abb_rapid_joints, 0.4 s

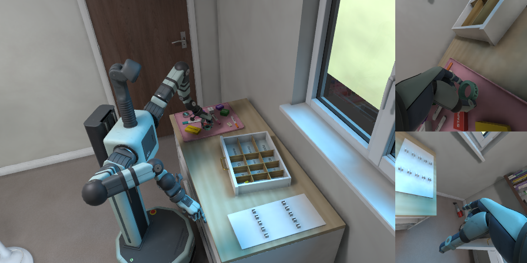R joints 159 64 38 129 71 7 -20, 440 -330 992, 1 0 -100, 97 -25 1, 61, tips 13 -11 103, 12 90 104, 5 37 62, -8 34 55. L joints 147 48 -64 118 -43 16 -57, 284 529 793, 1 1 -100, -96 -30 -1, 26, tips 13 -10 105, 13 -61 105, 5 -37 59, -8 -34 53. Torso joints 671. Base. Camera 742 -1071 2025, -25 76 -60, 96 25 -9
T_ROB_R: MoveAbsJ [159.5,63.6,37.8,128.6,71.4,6.8,-19.7], vmax, fine, tool0;
T_ROB_R: g_MoveTo 61.1;
T_ROB_R: Set_thumb [12.6,-10.6,103.2];
T_ROB_R: Set_index [12.5,89.5,103.6];
T_ROB_R: Set_middle [5.3,36.7,62.0];
T_ROB_R: Set_ring [-8.3,33.6,55.4];
T_ROB_L: MoveAbsJ [147.0,48.4,-63.9,118.4,-43.1,16.0,-57.0], vmax, fine, tool0;
T_ROB_L: g_MoveTo 26.0;
T_ROB_L: Set_thumb [12.9,-10.1,104.5];
T_ROB_L: Set_index [13.3,-60.5,105.4];
T_ROB_L: Set_middle [5.5,-36.9,59.3];
T_ROB_L: Set_ring [-8.3,-34.0,52.7];
Set_torso [670.7];
Set_base [0.0,0.0,0.0];

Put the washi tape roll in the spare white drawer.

T_ROB_R: MoveAbsJ [159.3,63.5,37.8,128.5,71.3,6.9,-19.7], vmax, fine, tool0;
T_ROB_R: g_MoveTo 61.0;
T_ROB_R: Set_thumb [12.7,-10.2,103.3];
T_ROB_R: Set_middle [5.3,36.7,61.9];
T_ROB_R: Set_ring [-8.3,34.1,55.0];
T_ROB_L: MoveAbsJ [150.8,34.1,-62.4,122.7,-40.3,10.8,-48.3], vmax, fine, tool0;
T_ROB_L: g_MoveTo 10.8;
T_ROB_L: Set_thumb [12.8,-22.9,103.4];
T_ROB_L: Set_index [13.3,-48.8,103.1];
T_ROB_L: Set_middle [5.5,-36.9,55.7];
T_ROB_L: Set_ring [-8.3,-34.0,50.7];
